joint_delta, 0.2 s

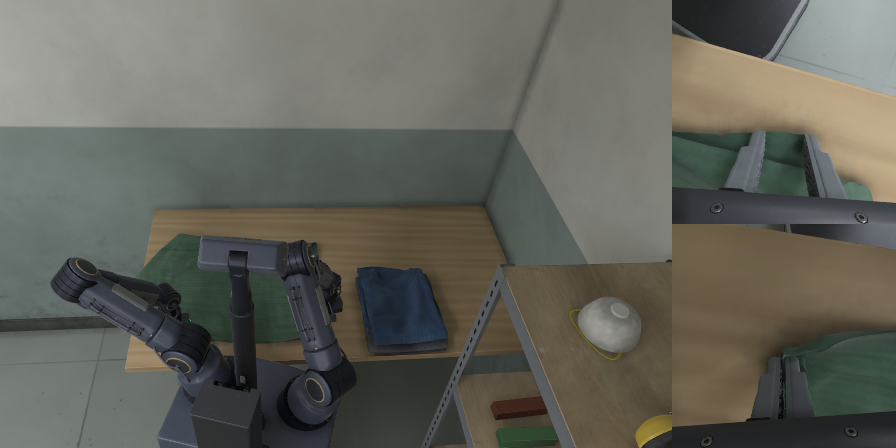R joints -54 56 -54 117 41 36 -53, 392 -122 47, 0 0 -100, -51 86 0, 2. L joints 90 33 59 142 101 -45 -118, 205 326 22, -9 -5 -100, -46 89 0, 32. Torso joints 518. Base. Camera -716 -264 1603, 71 9 -70, 20 -98 8

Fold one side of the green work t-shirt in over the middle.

R500500500500500500501498 L496505495499494499504500
